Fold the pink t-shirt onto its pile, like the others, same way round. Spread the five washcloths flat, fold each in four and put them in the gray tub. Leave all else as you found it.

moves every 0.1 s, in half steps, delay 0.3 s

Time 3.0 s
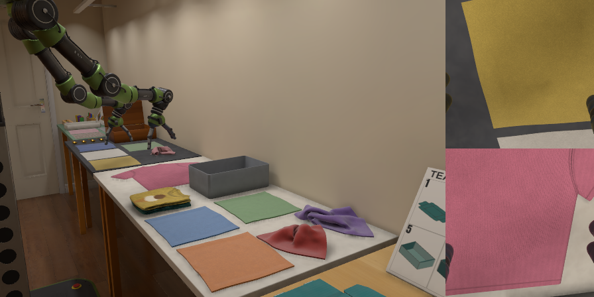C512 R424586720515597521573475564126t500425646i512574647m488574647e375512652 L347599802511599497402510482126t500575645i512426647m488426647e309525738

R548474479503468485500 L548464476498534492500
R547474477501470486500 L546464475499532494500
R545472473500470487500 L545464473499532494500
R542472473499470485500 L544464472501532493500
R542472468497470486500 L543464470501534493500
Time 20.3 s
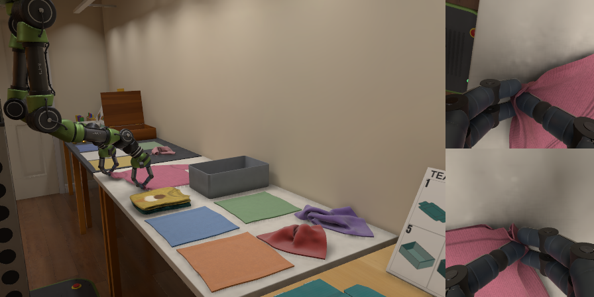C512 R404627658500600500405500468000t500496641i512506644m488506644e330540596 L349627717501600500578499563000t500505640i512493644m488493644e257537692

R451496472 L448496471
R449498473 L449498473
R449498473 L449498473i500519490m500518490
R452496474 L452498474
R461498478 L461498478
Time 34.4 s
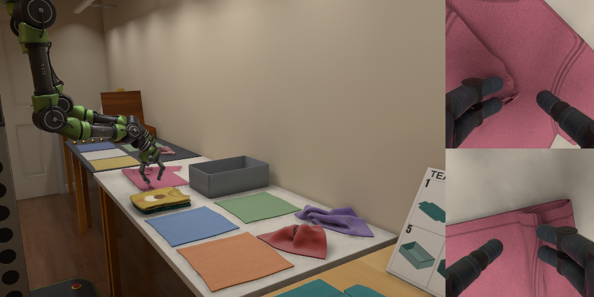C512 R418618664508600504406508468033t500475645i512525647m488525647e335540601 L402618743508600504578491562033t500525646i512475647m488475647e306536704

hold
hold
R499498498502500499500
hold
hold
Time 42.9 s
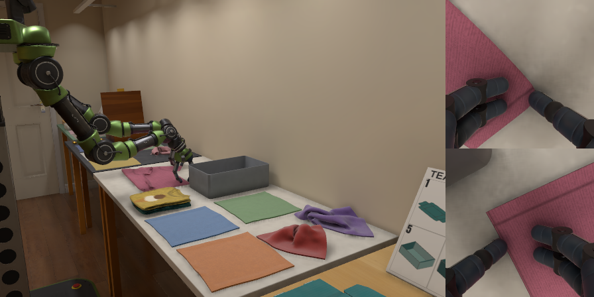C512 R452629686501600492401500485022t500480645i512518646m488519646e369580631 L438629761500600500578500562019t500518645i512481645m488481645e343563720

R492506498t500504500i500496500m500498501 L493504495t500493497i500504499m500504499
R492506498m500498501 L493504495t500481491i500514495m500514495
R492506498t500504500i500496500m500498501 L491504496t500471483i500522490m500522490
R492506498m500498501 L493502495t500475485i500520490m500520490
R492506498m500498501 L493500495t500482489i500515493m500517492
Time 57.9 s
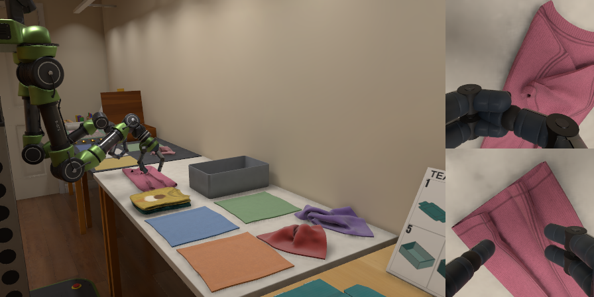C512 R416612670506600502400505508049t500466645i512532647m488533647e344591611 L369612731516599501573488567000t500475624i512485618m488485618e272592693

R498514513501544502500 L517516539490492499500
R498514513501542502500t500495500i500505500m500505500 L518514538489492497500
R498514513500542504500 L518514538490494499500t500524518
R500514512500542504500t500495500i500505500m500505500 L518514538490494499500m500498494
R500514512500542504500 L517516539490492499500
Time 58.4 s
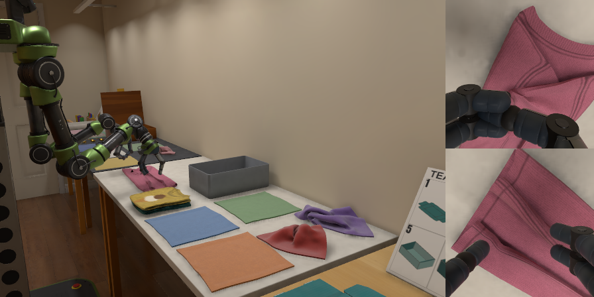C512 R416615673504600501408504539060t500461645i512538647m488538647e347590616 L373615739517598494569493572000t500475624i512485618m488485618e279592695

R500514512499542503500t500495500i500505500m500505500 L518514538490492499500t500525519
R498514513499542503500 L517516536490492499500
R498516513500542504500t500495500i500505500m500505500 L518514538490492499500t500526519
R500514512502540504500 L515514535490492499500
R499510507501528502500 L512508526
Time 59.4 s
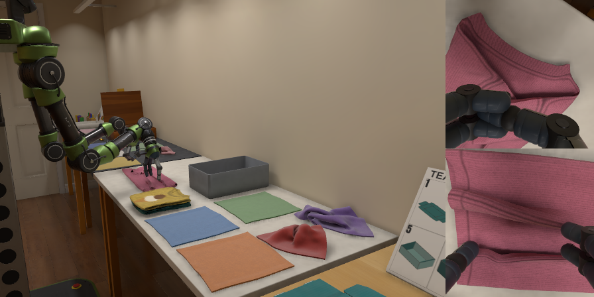C512 R416620678500600500439500579079t500451646i512547647m488548647e354587626 L380621752519597483562502578000t500475624i512485618m488485618e289592702

Lm500498494
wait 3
Lt500528521i500497498m500497498
R499498498 Lt500544527i500488514m500488514
Lt500579530i500464528m500464528
Lt500593523i500447527m500447527
Lt500598512i500439518m500439518
Lt500563493i500458503m500458503
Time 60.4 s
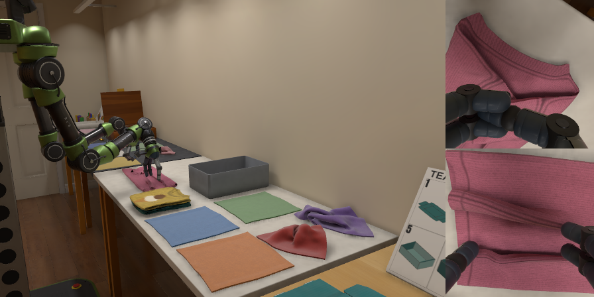C512 R416620678500600500438500579079t500451646i512547647m488548647e354587626 L380621752520597483562501578000t500478629i512485624m488485624e289592702

Lt500525491i500481497m500481497
Lt500509497i500494499
Lt500503499m500497499
R499502498 L493498490497502504500t500500501i500501500
R499506498500502500500 L479500477492504507500t500498501m500501500
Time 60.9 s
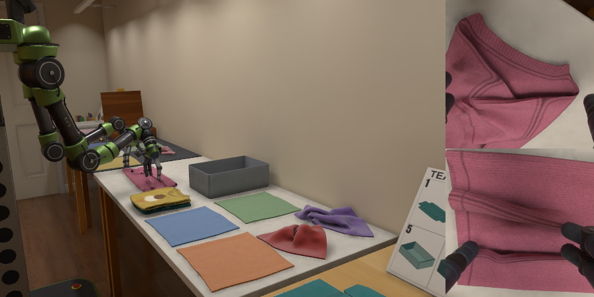C512 R416620678500600500438500579079t500451646i512547647m488548647e354587626 L380621752520597483562501578126t500576645i512424647m488425647e289592702

R499510498 L470500466490506510500i500501500
R499512498 L462502459486508512500m500501500
R499512498 L463500457484510513500t500499500i500501500
R499514498 L461502458484510513500
R500514500 L462502459484510513500
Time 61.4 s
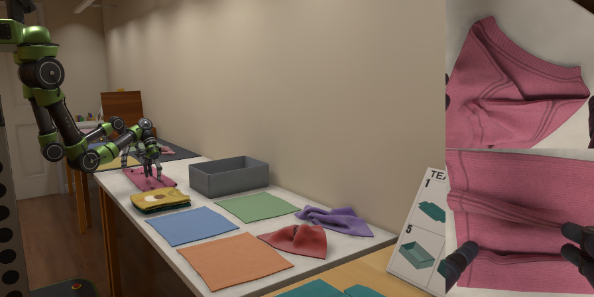C512 R416622678500600500439500579079t500451646i512547647m488548647e354587625 L377621748515596478564507577126t500577646i512425647m488425646e288592701

R500514500 L462502459484510513500
R500514500 L469502464488508511500t500499500m500501500
R499514498 L481506478
R499512498 L492510489
R499512498 L496512497
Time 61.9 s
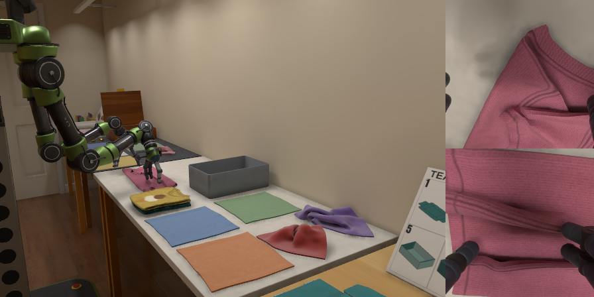C512 R416625678500600500439500579079t500451646i512547647m488548647e354587625 L369622739504594467568522570126t500576646i512426647m488425646e286592700

R499512498 L499512498
R499512498 L499512498
R499510498 L499510498
hold
hold
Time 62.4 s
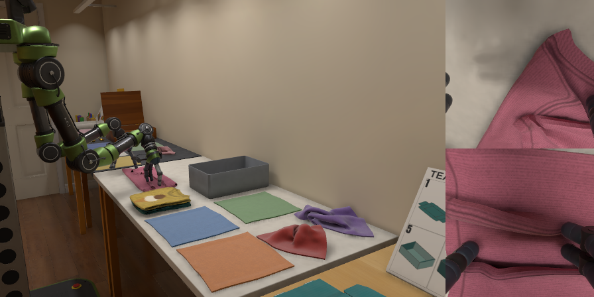C512 R416628678500600500439500579079t500451646i512548647m488548647e353587625 L367624738502594465568525569126t500575646i512426647m488426646e285592699

hold
R503502501500496500500 L494502497
R506502503500492500500 L487500493
R512502505500488500500 L484500491
R513502507499488498500 L482500487
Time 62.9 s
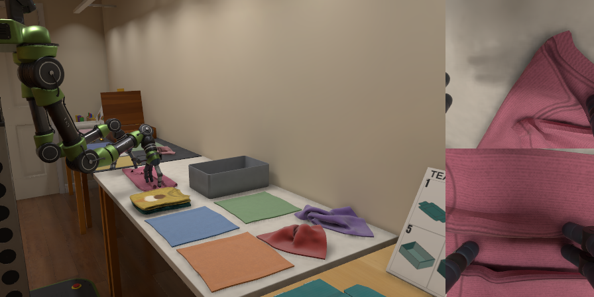C512 R416629678500600500439500579080t500451646i512548646m488548647e353587625 L367625737502594465568524569126t500575646i512426647m488426646e284592699

R515502508499486498500 L482500487
R516502509499486498500 L479500486
R517502511499484498500 L478500485
R517502511499482498500 L477500483t500499500
R518502513499482498500i500498500 L476500481
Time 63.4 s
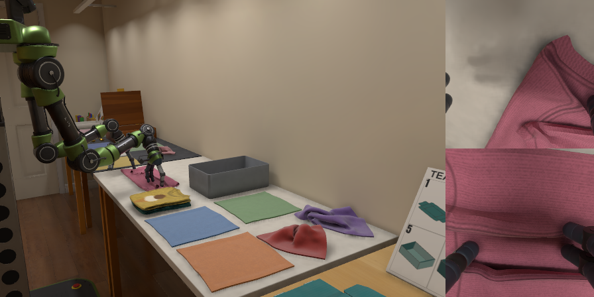C512 R419629679499600500432499574080t500451646i512549646m488548647e354586626 L364625736502594465568524569126t500576645i512426647m488426646e281592697

R518502513499482498500 L476500481
R519502515499480498500 L478500480
R519502515499480498500i500498501 L477500478
R520500516499478498500 L476500477
R519500517501478497500i500497501 L475500475
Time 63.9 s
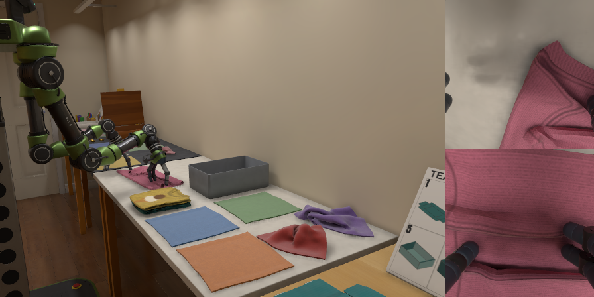C512 R423629682499600500423499564080t500451646i512549646m488548647e356585627 L359625732502594465568524569126t500575645i512426647m488426646e276592693

R519502519501478497500 L477500474
R519502519502478499500 L478500471
R520502521500476500500 L479500470t500499501
R520502521499476498500 L478500469
R520502523499476498500 L480500468
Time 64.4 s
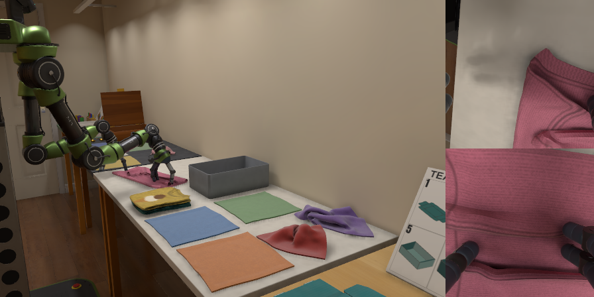C512 R427629686499600500414500551080t500451646i512549647m488548647e358584629 L354625727502594465568524569126t500575645i512426647m488426646e270592690

R519502522501478497500 L480500468t500498501
R511502517501484497500 L488500477
hold
Ri500497500 L497500495
hold
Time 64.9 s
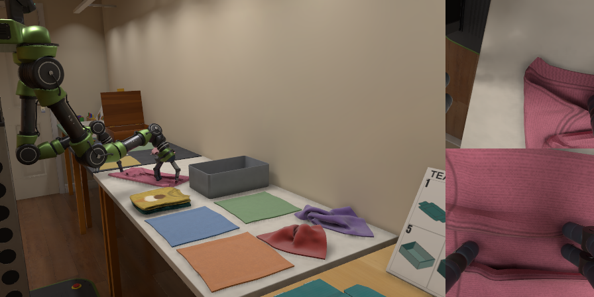C512 R431629691499600500407499536080t500451646i512548647m488548647e361583632 L350625721502594465568524569126t500576646i512426647m488426646e264591687

Lt500498500
hold
R503502501500498500500 L497500495
R507502508500490500500 L493500483
R511502517499482498500 L487500473
R514502522501476497500i500498501 L484500463
R513500525501474497500 L483500461
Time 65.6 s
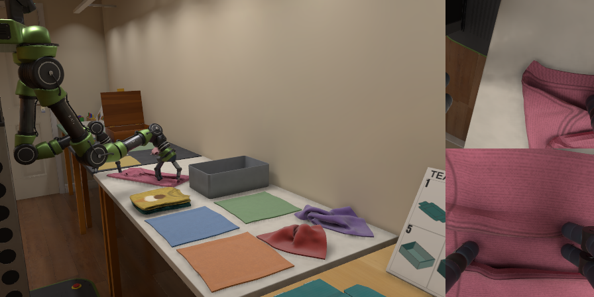C512 R432629692499600500405499533079t500451646i512548646m488548647e361582632 L349625720502594465568524569126t500574645i512426647m488426646e263590687

R512502526501474497500 L484500458t500500501
R512502526499474498500 L486500458
R510502527502474499500 L488500457
R509502525502474499500 L488502457
R506502524502474499500 L489502456t500499500
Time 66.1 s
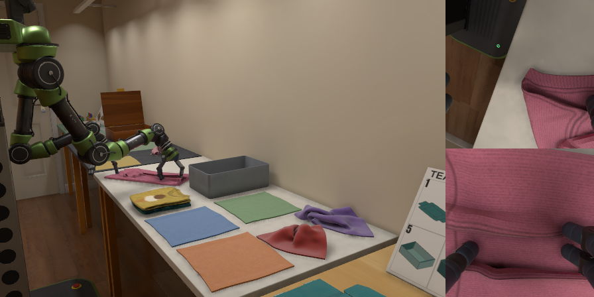C512 R435629697499600499401499516080t500451646i512548647m488548647e363581634 L346625712502594465568524569126t500575645i512426647m488426646e256589686

R504502525501474497500 L490502453
R504502525501474497500 L492500452
R504502525501474497500 L495500453
R503502526502476499500 L497500454
R502502524502476499500 L497500454
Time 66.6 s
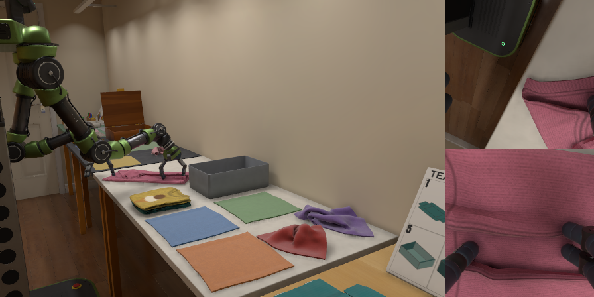C512 R437629702499600499400499497080t500451646i512548647m488548647e364579636 L344625703502594466568524569126t500576645i512426647m488426646e249587688

R499502523502476499500 L499500453
R498502522501476497500i500497500 L499500453
R498502522501476497500 L502500453
R497502520501476497500 L503500455t500498501
R495502521502476499500 L506500456
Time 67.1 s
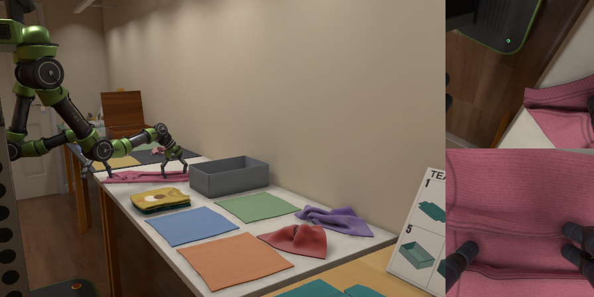C512 R437629708499600499402499479080t500451646i512548647m488548647e365578638 L344625693502594465568524569126t500575645i512426647m488426646e247586694

R494502519502478499500 L506500456
R493502517502478499500 L507500458
R492502515502478499500 L505500459t500499500
R491502516502478499500i500498501 L506500460
R490502515502480499500i500499501 L506500460
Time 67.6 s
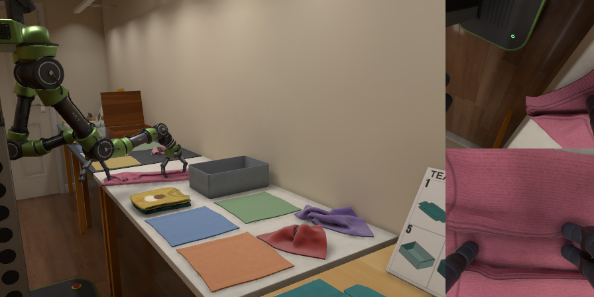C512 R437629712500600499407499462079t500451646i512547646m488548647e366577639 L345625684502594465568524569126t500575646i512426647m488426646e248587699

R489502513502482499500 L507500462
R489502513502482499500 L507500462
R488502511500482500500i500499500 L508500464t500500501
R487502509500484500500 L507500467
R488502507502486499500 L506500469
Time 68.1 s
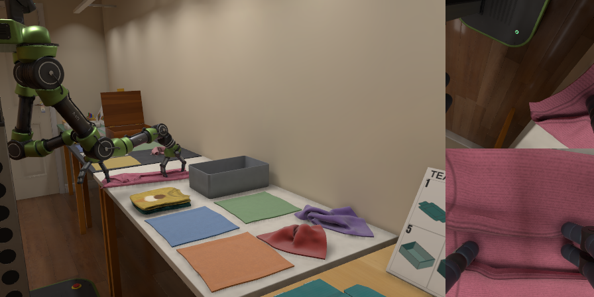C512 R435628716500600499414499449079t500451646i512548647m488548647e366577640 L346625676502594465568524569126t500574645i512426647m488426646e252588703

R488502507502486499500 L506500469t500499500
R487502505502486499500 L503502471
R486502503502488499500 L502498474t500498500i500501500m500502500
R486502499 L497486481t500492503i500506502m500507502
R485502494 L490472490t500495500i500505500m500505500
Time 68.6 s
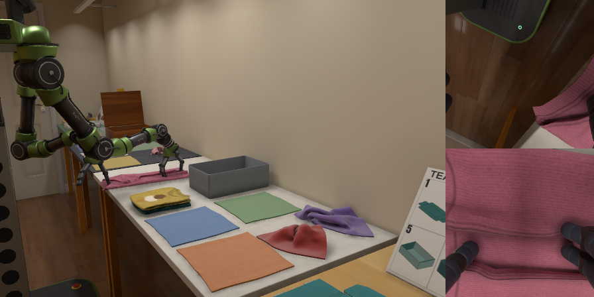C512 R433629718500600499420499440079t500451646i512547647m488548647e365577640 L348625669502594465568524569126t500575646i512426647m488426646e256589704

R484502491i500501500 L481454506t500497501i500501501m500502501
R481502490i500502500 L477444524t500491502i500507502m500508502
R482502492i500503500 L477440546t500498499i500503499m500502499
R485502492 L481446553i500502499m500502499
R490502494i500503501 L488464541i500500498
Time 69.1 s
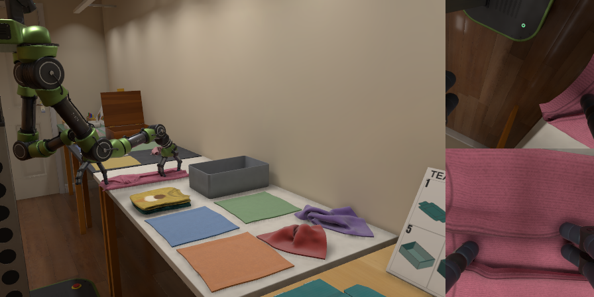C512 R430629717500600500423500436078t500451646i512546646m488548647e363579638 L346620667502594465568524569122t500570647i512430648m488431647e256589705

Ri500503501 Lt500493501i500505501m500506501
Ri500503501 Lt500501500i500499500m500499500
Ri500503500 Lt500501499i500499499
hold
Ri500503500 Lt500501499m500500499
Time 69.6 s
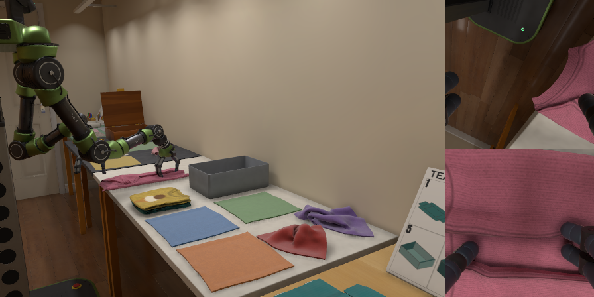C512 R428628716500600500423500436079t500451646i512547647m488548647e362580637 L343611675502594465568525569110t500564647i512436648m488437647e253589702

R495502496i500503500 L499498503t500497501i500502501m500502500
R490502494 L498498508t500499500i500501500m500500499
R486502492 L497496515t500496501i500503501m500502501
R484502491 L497498515t500488502i500510502m500509502
R484502491 L498496517t500497500i500503500m500503500
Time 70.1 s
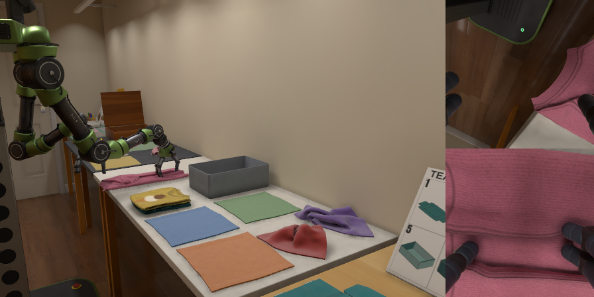C512 R428629716500600500423500436080t500451646i512548647m488548647e362580637 L343611676502594465568525569112t500565646i512435647m488436647e253589702

R484502491 L495498516t500492501i500506501m500507501
R485502490 L496496518t500504498i500496498m500497498
R485502490 L495498516t500498500i500501500m500502500
L498498513t500486501i500511501m500511501
R493502495 Lt500501500i500499500m500499500
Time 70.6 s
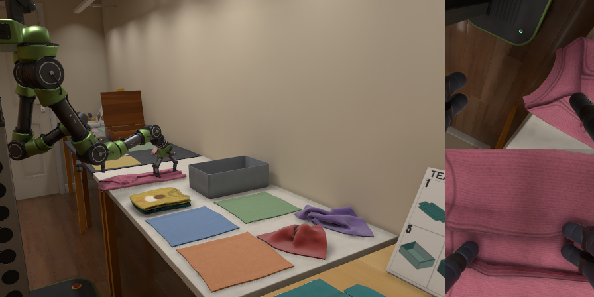C512 R425629714500600500423500436080t500451646i512548646m488548647e360582635 L343611680502594465568525569098t500557647i512441648m488442648e252588700

Lt500505499i500498499m500497499
R496502497
hold
hold
R493502495 L497498504
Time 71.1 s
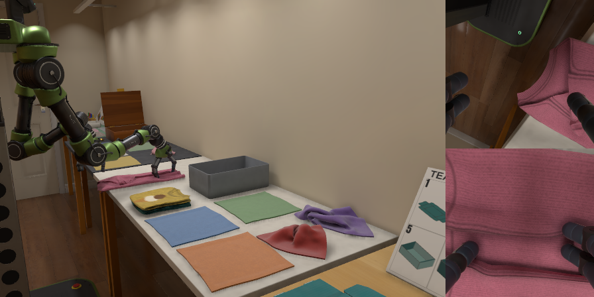C512 R424629714500600500423500436080t500451646i512548646m488548647e359582634 L343611682502594465568525569100t500559646i512441647m488441647e251588699

R490500494t500501500i500500501 L498496513t500494501i500505501m500505501
R492492493t500505500i500496500m500496500 L507496526506500499500t500498500i500503500m500503500
R497480495t500511500i500491500m500492500 L517496536514502497500t500494501i500505501m500505501
R502472495t500519498i500485499m500485499 L527496542520504496500t500484500i500513501m500513501
R504466495t500518498i500485499m500485499 L529494546523504496500t500498499i500503499m500504499
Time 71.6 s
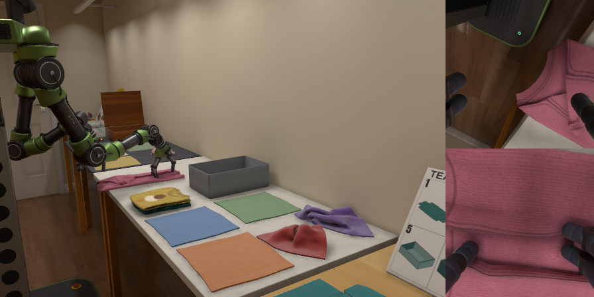C512 R423628713500600500423500436078t500452646i512547647m488547647e359583633 L343610684502594465568524569097t500557646i512443647m488443647e251588698

R504466498t500493500i500504500m500504500 L529494546523504496500t500499499i500502499m500502499
R504464498t500491501i500505500m500505500 L529496546523504496500t500497499i500502499m500502499
R504466498t500487501i500509500m500509500 L529496546523504496500t500483499i500511500m500511500
R505468497t500497500i500502500m500502500 L532496546523504496500t500496500i500504500m500505500
R511476494500504500500 L549498544517506498500t500496500i500505500m500505500
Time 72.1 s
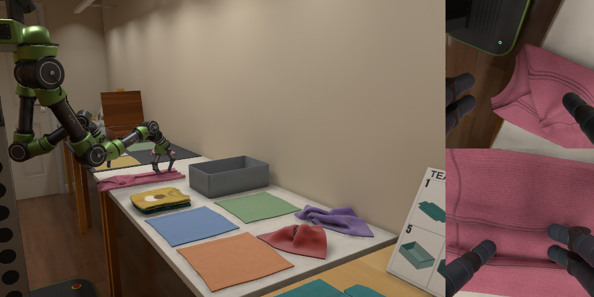C512 R424622713500600500423500436061t500461645i512539646m488539646e359582634 L349610694503598480571512570084t500551646i512449647m488450647e257590697

R516486491501506502500 L568500541511506499500t500504500i500501500m500501500
R521494489501510502500t500506500i500495500m500495500 L583502539506508499500
R524498489503510501500t500503500i500497500m500497500 L587504539504508498500t500499500i500503500m500502500
R524498489503512501500t500510499i500492500m500492500 L589504538502508499500t500494500m500504500
R521496489503510501500t500502500i500497500m500497500 L587504539502508499500t500497500i500503500m500503500
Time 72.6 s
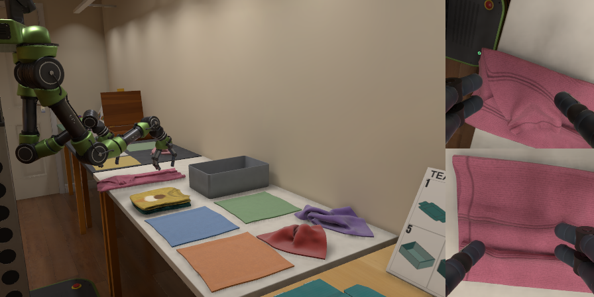C512 R426618712500600500421500439065t500459645i512541646m488541646e361581634 L361610704504600491574503567069t500543646i512457647m488457647e268592695

R521496489503512501500t500507500i500495500m500495500 L587502539502508499500t500494499i500505499m500505499
R521496489503510501500t500500501i500500501m500500501 L588504541502508499500t500485497i500513498m500513498
R524496489503512501500i500499500m500499500 L588504541502508499500t500498500i500502500m500502500
R524496489502510504500t500500501 L587504539504508498500t500489498i500508499m500509499
R522496490502510504500t500501500i500498500m500498500 L586502540504508498500t500504501i500500501m500499501
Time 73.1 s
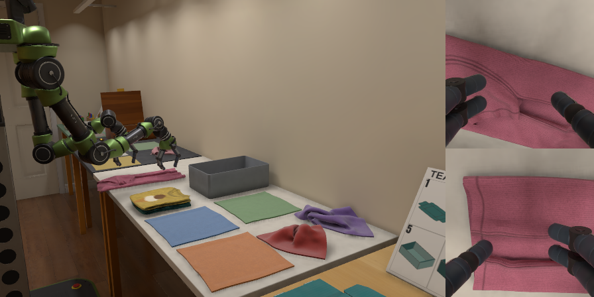C512 R432617710499600502416500445051t500467645i512534647m488534647e363581634 L380611713503600492578503563055t500535645i512463646m488464646e287592697

R521496489501510502500t500503500i500496500m500496500 L587502539504508498500t500500501i500503501m500502501
R521496489503512501500t500507498i500495499m500495499 L587502539502508499500i500501501m500500501
R523496488503512501500t500503500i500497500m500497500 L587504539501506497500t500498500i500504500m500503500
R522496490503512501500t500506499i500496500m500496500 L587504539501508497500t500493499i500505499m500505499
R522498490503510501500t500511497i500491498m500491498 L585504538502508499500t500498500i500502500m500503500
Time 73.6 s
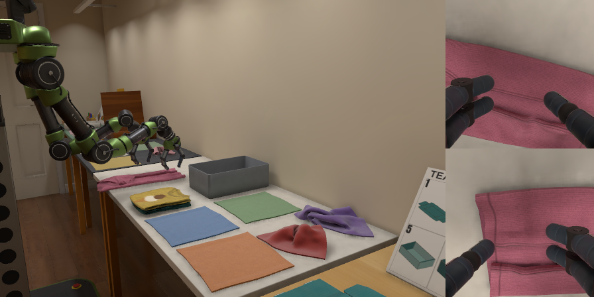C512 R437617708497600504412499452046t500469646i512531647m488531647e366580635 L399612722503600493582502558047t500532645i512468647m488468647e305589700

R518500495t500499500i500499500m500499500 L573508533t500492499i500507499m500506499
R513504500 L558512527t500502501i500500501m500500501
R510506506 L548516522501500497500i500499500
R510508506 L545516521
R511508508 L545518519t500502500m500499500
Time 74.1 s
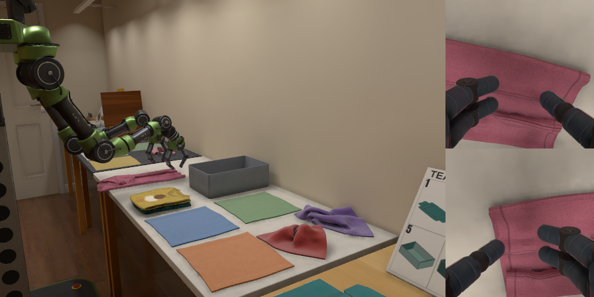C512 R441617706497600506409499458037t500473645i512527646m488527646e368579635 L416614729502600493584502554035t500526645i512474646m488473646e320583705

R511508508 L545518519
R511508508 L545518519
R508508507 L542516518
R505504504 L527512512
hold
